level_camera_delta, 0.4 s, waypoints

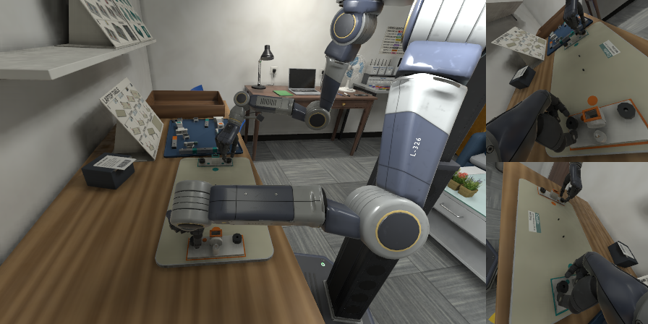R -34 454 807, 1 100 1, -54 1 -84, 19, tips 14 24 124, 15 72 125, 7 44 67, -10 41 59, -22 41 53. L -99 455 388, 1 100 0, 40 0 -91, 18, tips 16 -24 124, 15 -70 125, 6 -44 71, -10 -40 62, -22 -40 56. Base. Camera 1298, 3 51 86, 100 -5 0

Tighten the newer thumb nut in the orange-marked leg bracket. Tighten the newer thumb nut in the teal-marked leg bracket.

R500500501499420500499t500500500i500499500m500499506r500499506l500499505 L499499503499400500501t500500500i500501500m500501503r500500503l501501503 B500500500
